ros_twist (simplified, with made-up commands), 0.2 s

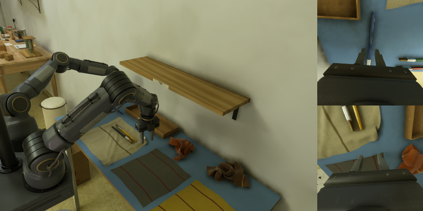R 537 -182 68, 0 0 -100, 99 -17 0, 43. L 635 283 35, -1 -1 -100, -100 3 1, 29. Base. Camera -74 -911 784, 60 64 -48, 75 -66 6

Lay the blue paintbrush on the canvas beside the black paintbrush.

right_twist: {linear: {x: 0.000, y: 0.000, z: 0.000}, angular: {x: 0.00, y: 0.00, z: 0.00}}
right_gripper: {position: 0.043}
left_twist: {linear: {x: 0.001, y: -0.001, z: -0.047}, angular: {x: 0.00, y: 0.00, z: 0.00}}
left_gripper: {position: 0.029}
cmd_vel: {linear: {x: 0.000, y: 0.000}, angular: {z: 0.00}}
